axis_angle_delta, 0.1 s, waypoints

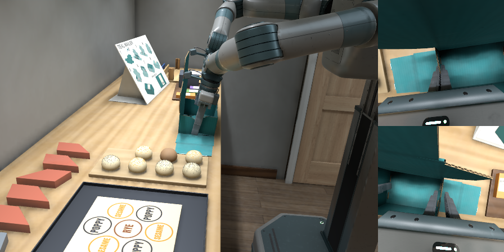R 602 -102 67, 24 1 -97, 1 -100 -1, 22. L 601 108 17, 21 0 -98, -1 -100 0, 2. Base. Camera 582 1232 489, 4 -93 -37, -100 -6 5

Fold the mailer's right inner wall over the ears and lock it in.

right position: -0.7 -1.8 4.7; rotation: 0.48 0.87 -0.09 5.1
left position: -0.2 0.2 -1.6; rotation: -0.24 0.83 -0.50 0.5; gripper: 0.0
base: 0.0 0.0 0.0
